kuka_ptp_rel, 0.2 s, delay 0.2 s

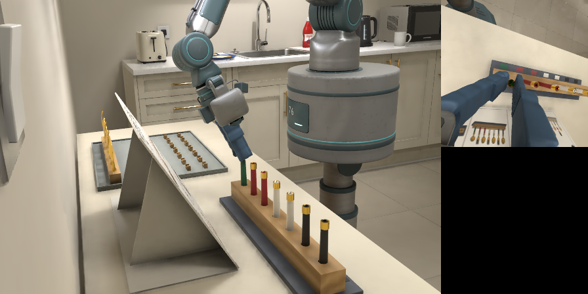R joints -28 52 93 27 52 11, 464 335 131, -37 21 -91, 9 98 20, 12. Torso joints 275. Base. Camera 785 1216 444, -28 -91 -30, -95 30 -4

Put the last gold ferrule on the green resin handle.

PTP_REL {A1 0.03, A2 0.45, A3 -0.17, A4 0.09, A5 -0.24, A6 -0.19}
GRIP(0.0)
